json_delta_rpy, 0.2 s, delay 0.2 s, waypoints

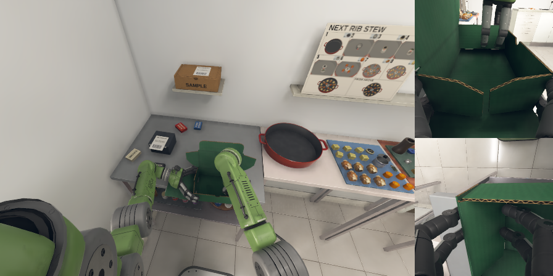R 471 -62 46, 8 -26 -96, -3 96 -26, 47, tips 19 -31 147, 18 33 146, -18 31 147, -18 -32 147. L 483 119 32, 2 -97 -25, -100 -3 1, 126, tips 18 80 142, 18 -78 143, -18 -75 144, -18 80 142. Base. Camera 113 16 749, 68 12 -72, 18 -98 0

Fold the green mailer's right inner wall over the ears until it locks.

{"right": {"position": {"x": 3.0, "y": 1.2, "z": 2.0}, "rotation": {"roll": 0.0, "pitch": -5.0, "yaw": 1.4}, "grip": 0.37, "index": {"index_x": 0.0, "index_y": -1.3, "index_z": -0.2}, "middle": {"middle_x": 0.0, "middle_y": -1.5, "middle_z": -0.7}, "ring": {"ring_x": 0.0, "ring_y": -0.6, "ring_z": 0.4}}, "left": {"position": {"x": -0.5, "y": 0.2, "z": 0.0}, "rotation": {"roll": 0.1, "pitch": -0.1, "yaw": 0.2}, "grip": 0.98, "thumb": {"thumb_x": 0.0, "thumb_y": -10.4, "thumb_z": 3.7}, "index": {"index_x": 0.0, "index_y": 17.0, "index_z": 5.7}, "middle": {"middle_x": 0.0, "middle_y": 17.1, "middle_z": 5.5}, "ring": {"ring_x": 0.0, "ring_y": -21.3, "ring_z": 6.8}}, "base": {"forward": 0.2, "left": 0.3, "turn_left": 0.0}}
